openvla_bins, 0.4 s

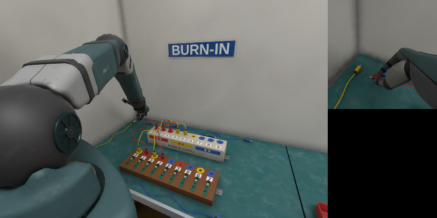R -149 60 1017, -32 74 59, 54 -38 76, 2, tips 16 34 124, 16 56 126, 7 45 65. Base. Camera 508, -6 -92 -39

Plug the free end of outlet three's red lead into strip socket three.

139 82 80 132 118 88 0 128 131 127 128 125 127 128 128 126 128 128 128
